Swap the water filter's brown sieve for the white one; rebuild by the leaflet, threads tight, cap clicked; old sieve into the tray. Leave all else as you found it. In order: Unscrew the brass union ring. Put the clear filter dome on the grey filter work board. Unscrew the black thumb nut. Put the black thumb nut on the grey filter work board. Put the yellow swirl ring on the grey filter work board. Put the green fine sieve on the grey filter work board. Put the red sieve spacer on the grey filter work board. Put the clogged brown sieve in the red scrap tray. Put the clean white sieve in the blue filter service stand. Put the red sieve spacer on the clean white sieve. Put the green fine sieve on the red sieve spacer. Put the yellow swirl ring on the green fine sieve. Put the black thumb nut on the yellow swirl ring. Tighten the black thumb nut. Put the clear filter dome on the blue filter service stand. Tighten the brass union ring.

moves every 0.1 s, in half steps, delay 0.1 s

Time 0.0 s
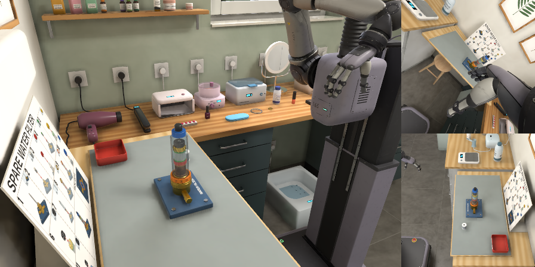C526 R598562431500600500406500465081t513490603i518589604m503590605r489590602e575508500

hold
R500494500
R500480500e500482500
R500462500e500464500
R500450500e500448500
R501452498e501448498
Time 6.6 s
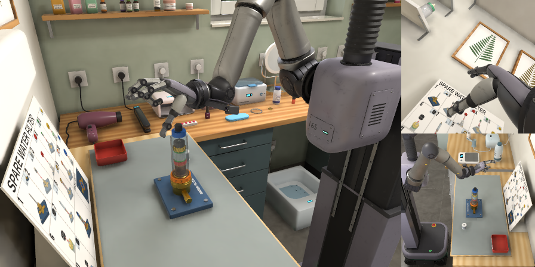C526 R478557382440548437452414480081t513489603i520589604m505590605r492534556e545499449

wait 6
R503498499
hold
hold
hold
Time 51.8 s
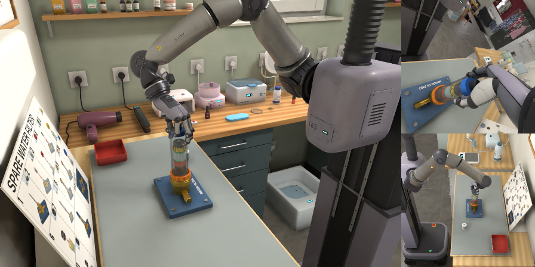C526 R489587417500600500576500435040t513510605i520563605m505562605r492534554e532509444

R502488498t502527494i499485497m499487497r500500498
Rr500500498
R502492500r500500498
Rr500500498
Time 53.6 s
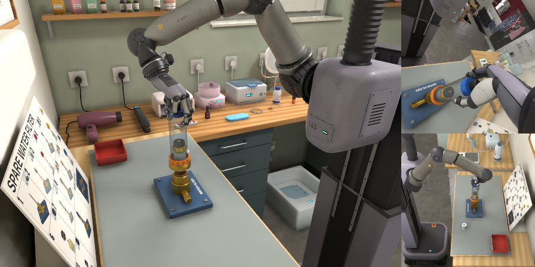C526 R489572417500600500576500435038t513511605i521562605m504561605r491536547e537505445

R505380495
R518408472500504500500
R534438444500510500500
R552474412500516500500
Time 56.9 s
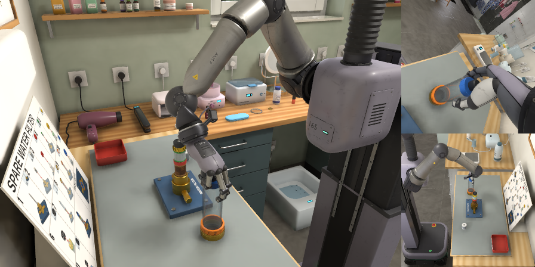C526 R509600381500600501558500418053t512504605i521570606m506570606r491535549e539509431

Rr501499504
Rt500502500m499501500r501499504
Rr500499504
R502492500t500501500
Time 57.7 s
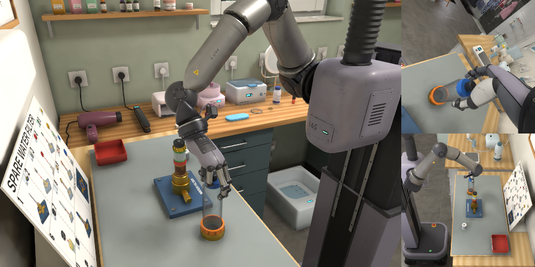C526 R509596381500600501558500418056t512505605i520574606m505574606r492534555e540508432

R502410498
R502426500
R502454500
hold
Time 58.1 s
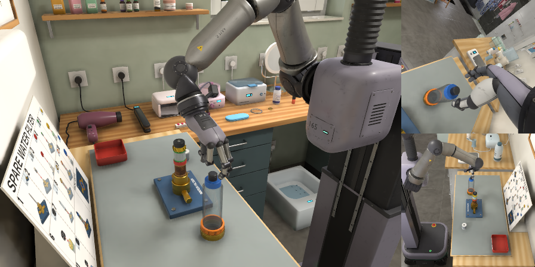C526 R509583381500600501558500418056t512505605i520574606m505574606r492534555e546503434

hold
hold
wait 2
R500498498498500500500
R497498496496506499500
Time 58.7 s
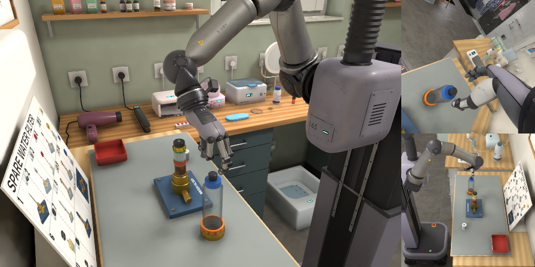C526 R509582381500600501558500418056t512505605i520574606m505574606r492534555e547503434

R491498489490518499500
R482496482484532498500
R471492474476550495500
R457490472473568490500
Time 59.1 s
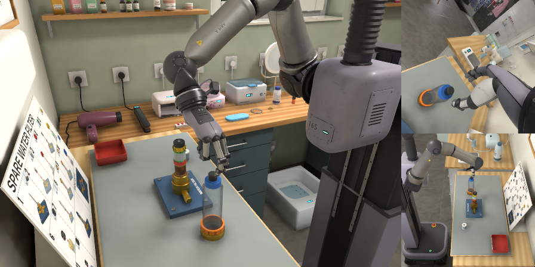C526 R507581379501600495549495413056t512505605i520574606m505574606r492534555e546503435

R441488476470588486500e484492542
R425490488469604478500e481492552
R410494508469622472500e478492560
R404506536475636462500e482494562
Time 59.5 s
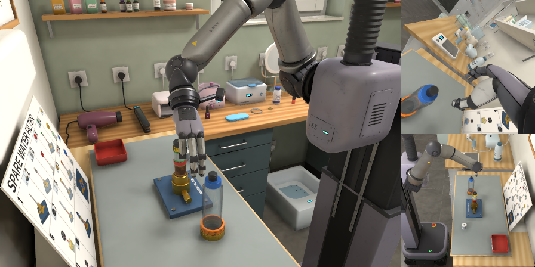C526 R497579375503597476497476403056t512505605i520574606m505574606r492534555e543501443

R409516565486644456500e492490558
R423522591496648453500e510484550
R443524610504648452500
R460520608511640459500
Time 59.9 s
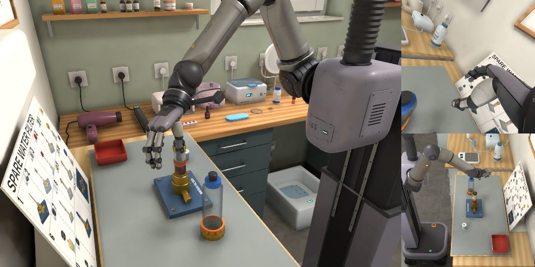C526 R484582383504595468433478429056t512505605i520574606m505574606r492534555e542500449

R473516595516626470500e519486523
R486512579521610479500e510492513
R497506570524598485500e507496507
R509502566526590487500e503498506
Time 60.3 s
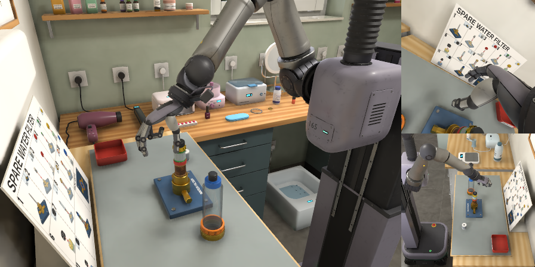C526 R479584398500596474401496485056t512505605i520574606m505574606r492534555e545498454

R522498565526582487500e501500508
R532492563526574487500e499500508
R537488559526566489500e499500508
R540486552523558491500e499500506
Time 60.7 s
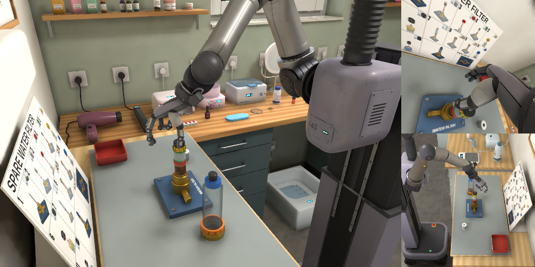C526 R482584409498599487404502528056t512505605i520574606m505574606r492534555e546497455

R538486545521550493500e499500504
R534486535519540494500e497500504
R525488525515530496500e498500502
R515490512508520499500e498502502
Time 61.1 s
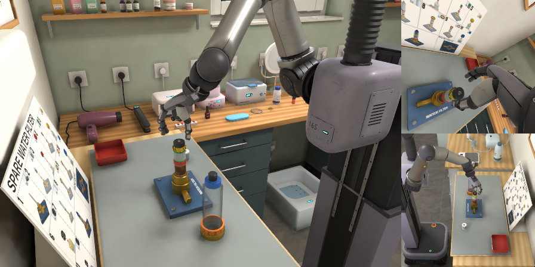C526 R488583416500600498415501552056t512505605i520574606m505574606r492534555e546497456

hold
hold
hold
hold
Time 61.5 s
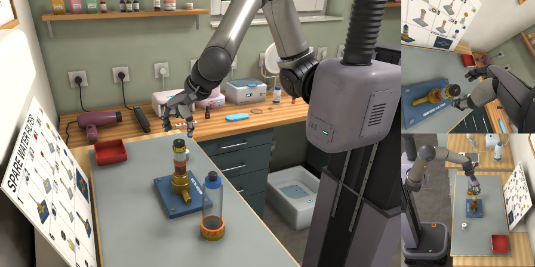C526 R489582417500600500418500558056t512505605i520574606m505574606r492534555e546497456

R502500498500522500500t500503500i500498500m500497500
R502504500500546500500t500504500i500496500m500495500
R500508500500578500500t500504500e482518437
R500512498502602500500t500504500i500496500m500496500e471530428
R501514496502618500500t500506500m500497499e462540424
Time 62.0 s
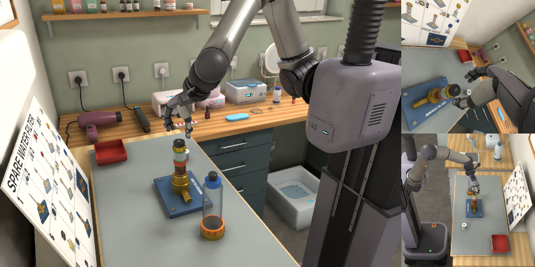C526 R489582418500600500430500572050t513508605i520571606m505570606r492534555e545498452

R502518498502624500500t500502500m500499500e455548431
R502520498502622500500t500508499i500496499m500496499e453552441
R502524498502616500500t500499500i500499500m500501500e451552455
R502526498502596500500t500498500e458546468
